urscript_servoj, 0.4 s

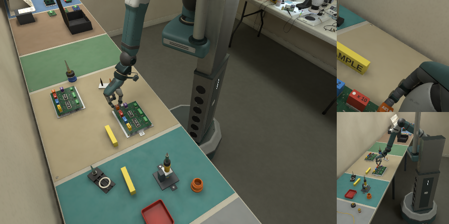R joints -76 51 109 -19 21, 168 560 54, -20 12 -97, 51 86 0, 3, tips 18 33 124, 18 58 126, 6 45 63. Torso joints 756. Base. Camera -426 1075 849, 33 -57 -75, -86 -51 1
servoj([-1.3343, 0.8906, 1.9067, -0.3393, 0.3710])
rq_move(246)
set_thumb([0.018, 0.033, 0.124])
set_index([0.018, 0.058, 0.126])
set_middle([0.006, 0.045, 0.063])
set_torso([0.756])
set_base([0.000, 0.000, 0.0000])

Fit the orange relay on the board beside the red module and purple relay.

servoj([-1.3339, 0.9107, 1.8976, -0.3500, 0.3706])
rq_move(255)
set_thumb([0.020, 0.053, 0.117])
set_index([0.020, 0.037, 0.117])
set_base([0.000, 0.000, -0.0002])
